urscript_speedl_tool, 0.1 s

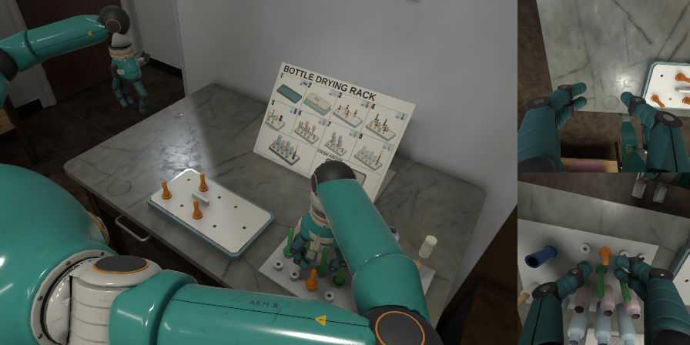R 130 643 449, 0 100 0, -92 0 39, 32, tips 0 -25 145, 12 24 147, -12 24 146. L -350 543 915, 0 100 1, 81 1 -59, 49, tips 0 33 145, 12 -33 146, -12 -33 147. Base. Camera 1508, 1 66 75, 100 -1 0

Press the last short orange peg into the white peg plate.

speedl(in_tool([0.001, -0.001, 0.135, 0.00, 0.00, 0.00]), a=5) # right
rq_move(207) # right
set_thumb([0.000, 0.011, 0.000]) # right
set_index([0.000, -0.013, 0.000]) # right
set_middle([0.000, 0.000, 0.000]) # right
speedl(in_tool([0.000, 0.000, 0.000, 0.00, 0.00, 0.00]), a=5) # left
rq_move(155) # left
set_thumb([0.000, 0.000, 0.000]) # left
set_index([0.000, 0.000, 0.000]) # left
set_middle([0.000, 0.000, 0.000]) # left
set_base([0.000, 0.000, 0.00])
